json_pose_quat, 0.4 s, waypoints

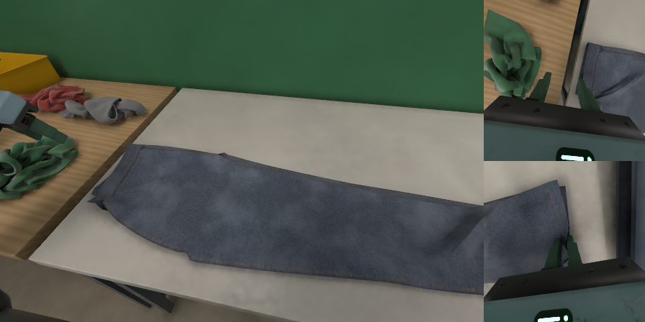R 466 -580 838, 13 15 -98, -1 -99 -15, 12. L 481 485 962, 41 0 -91, -1 -100 -1, 50. Base. Head 10 45. Camera 221 14 1223, 70 12 -71, 17 -98 0
{"right": {"position": [0.466, -0.580, 0.838], "rotation": [0.076, -0.995, 0.011, -0.066], "gripper": 0.012}, "left": {"position": [0.481, 0.485, 0.962], "rotation": [0.003, -0.977, 0.005, -0.212], "gripper": 0.050}, "base": [0.000, 0.000, 0.000], "head": [0.174, 0.787]}

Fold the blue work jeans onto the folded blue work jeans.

{"right": {"position": [0.466, -0.578, 0.838], "gripper": 0.009}, "left": {"position": [0.481, 0.484, 0.962]}, "head": [0.173, 0.788]}
